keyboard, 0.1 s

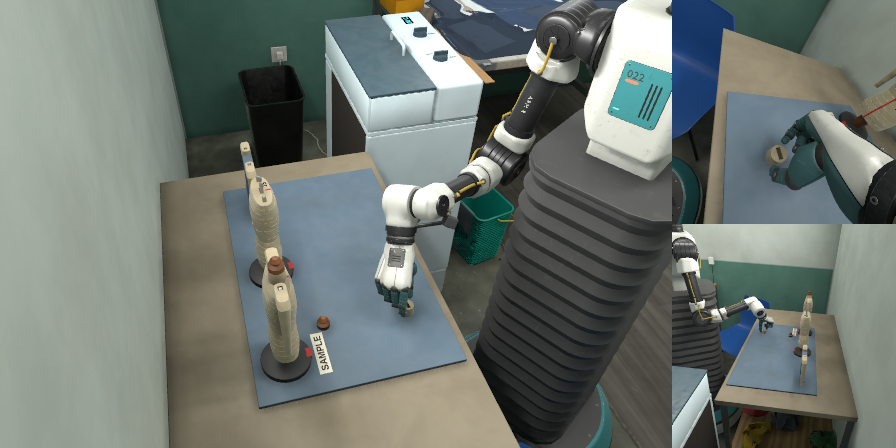R 153 940 763, 17 98 -5, -32 0 -95, 24, tips 15 20 124, 15 74 126, 6 43 74, -10 40 66, -22 39 59. Base. Camera 979, 0 68 73, 100 0 0

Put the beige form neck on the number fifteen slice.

> f2 x4 thumb 1 1 0 index 1 -2 0
